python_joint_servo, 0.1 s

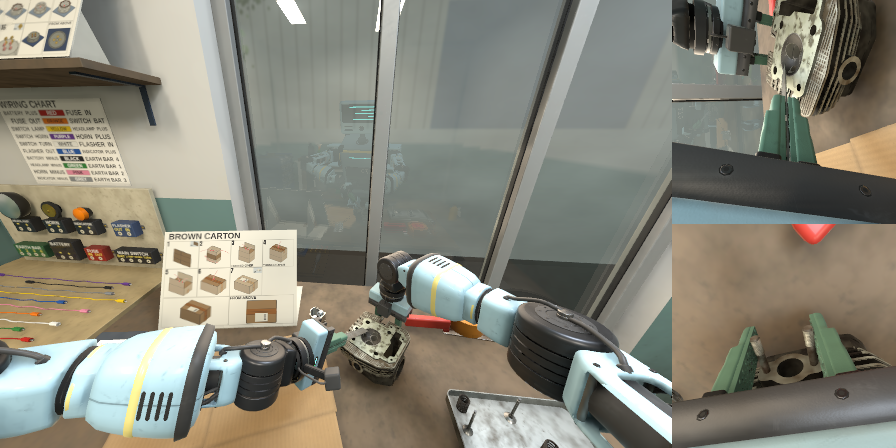R joints 104 20 -86 47 82 -81 -105, 664 -220 39, 1 2 -100, -74 -68 -2, 47. L joints 112 24 -108 104 13 -31 -9, 562 -68 134, 57 -69 -45, -29 34 -89, 1. Torso joints 408. Base. Head -7 23. Camera 203 -12 570, 91 -12 -39, -13 -99 0
right.servo_j([1.818, 0.348, -1.503, 0.824, 1.436, -1.413, -1.837])
right.gripper.move(0.047)
left.servo_j([1.961, 0.411, -1.891, 1.819, 0.224, -0.540, -0.149])
left.gripper.move(0.001)
torso.move(0.408)
base.move(0.000, 0.000, 0.000)
head.move(-0.129, 0.403)

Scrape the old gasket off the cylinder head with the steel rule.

right.servo_j([1.824, 0.345, -1.505, 0.818, 1.435, -1.420, -1.836])
right.gripper.move(0.037)
left.servo_j([2.013, 0.507, -1.958, 1.985, 0.273, -0.595, -0.153])
left.gripper.move(0.000)
torso.move(0.407)
base.move(0.000, 0.000, -0.001)
head.move(-0.127, 0.403)
